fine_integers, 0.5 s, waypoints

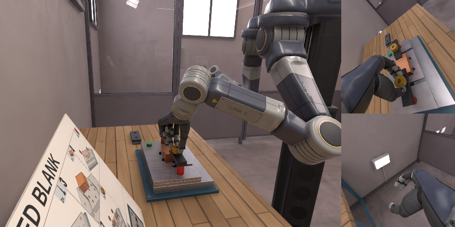R 422 -441 938, 36 50 -79, 82 -58 0, 42, tips 15 18 124, 24 75 125, 6 75 125, -10 40 66, -21 39 59. L 345 306 932, 0 0 -100, -57 82 1, 24, tips 15 -27 124, 23 -66 125, 6 -66 125, -10 -41 57, -22 -41 51. Base. Camera 252 925 1212, 18 -95 -27, -98 -19 3
42226,-44101,93831,-24103,-12525,-8336,4176,1473,1837,12435,2360,7532,12504,615,7494,12508,-959,4005,6579,-2100,3910,5926,34549,30603,93193,9299,-29975,-74,2425,1534,-2671,12419,2339,-6590,12489,620,-6603,12540,-990,-4132,5688,-2192,-4149,5107,0,0,0

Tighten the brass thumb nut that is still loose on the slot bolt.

42228,-44114,93823,-24100,-12516,-8335,4173,1486,1845,12437,2349,7572,12496,615,7499,12505,-970,4005,6538,-2162,3899,5934,34543,30614,93232,-1254,-31375,-28,932,1525,-4243,12016,2242,-5939,12310,612,-5720,12242,-990,-4232,5588,-2163,-4165,5053,5,2,-3
